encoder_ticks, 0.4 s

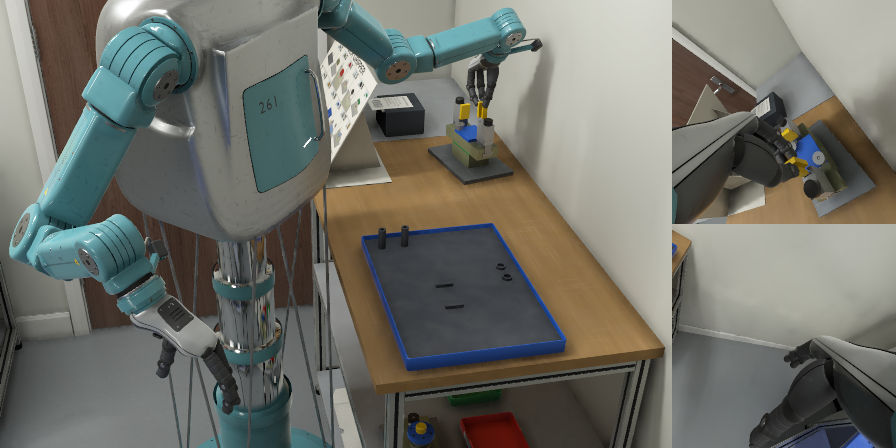R joints -22 29 46 124 53 -83 -15, 287 -482 1093, 0 0 -100, 100 0 0, 96, tips 15 -12 123, 21 106 124, 4 106 125. L joints 12 43 39 65 -5 -108 93, 208 717 1040, 9 -10 -99, 84 -52 13, 5, tips 15 -36 125, 24 -55 126, 6 -57 125. Torso joints 514. Base. Camera 910 -1150 1888, -44 73 -52, 86 51 -1
1795,2376,2570,3454,2649,1104,1877,96,15,-12,123,21,106,124,4,106,125,2180,2539,2494,2787,1986,820,3109,5,15,-36,125,24,-55,126,6,-57,125,514,0,0,2048

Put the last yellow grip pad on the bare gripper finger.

1795,2376,2570,3454,2648,1104,1877,96,15,-12,123,21,106,124,4,106,125,2185,2542,2485,2770,1987,828,3100,0,18,-49,121,23,-50,124,6,-53,123,514,0,0,2048
